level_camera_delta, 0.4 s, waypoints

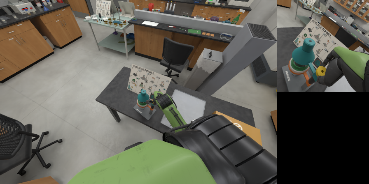R 120 622 340, -7 100 1, 14 0 99, 17, tips 15 25 124, 16 68 125, 7 45 62, -11 43 56. Base. Camera 890, 0 83 56, 100 0 0

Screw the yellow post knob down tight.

R500500500501508506485t507522493i503480494m500500500r500500500 B500500500
